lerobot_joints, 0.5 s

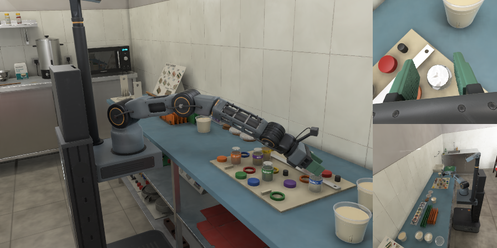R joints 53 71 41 38 17 136, 554 -609 900, 62 -54 -57, -66 -75 -1, 52. Torso joints 466. Base. Camera -286 -1329 1390, 41 86 -30, 89 -44 -4
{"j1.pos": 53.4, "j2.pos": 70.8, "j3.pos": 41.2, "j4.pos": 38.2, "j5.pos": 16.9, "j6.pos": 136.2, "grip.pos": 55, "t1.pos": 466.5, "forward.pos": 0.0, "left.pos": 0.0, "turn_left.pos": 0.0}

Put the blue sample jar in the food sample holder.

{"j1.pos": 53.3, "j2.pos": 72.5, "j3.pos": 40.7, "j4.pos": 39.6, "j5.pos": 15.4, "j6.pos": 134.9, "grip.pos": 55, "t1.pos": 466.5, "forward.pos": 0.0, "left.pos": 0.0, "turn_left.pos": 0.0}
